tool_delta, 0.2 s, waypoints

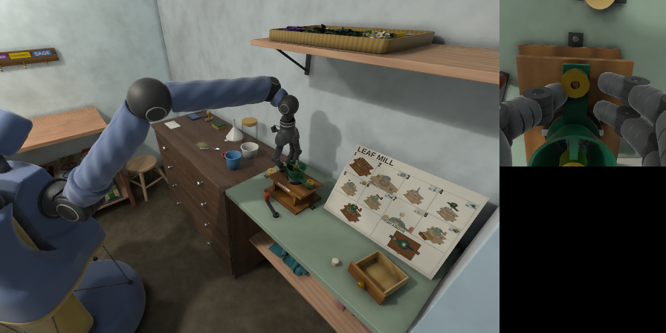R 148 573 866, 4 100 3, 80 -5 60, 27, tips 0 -26 177, 15 24 178, -15 22 178. Base. Camera 699, -1 56 83, 100 2 0

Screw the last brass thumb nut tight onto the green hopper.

R511495498499500491498t500501500i500499500m500501500 B500500499
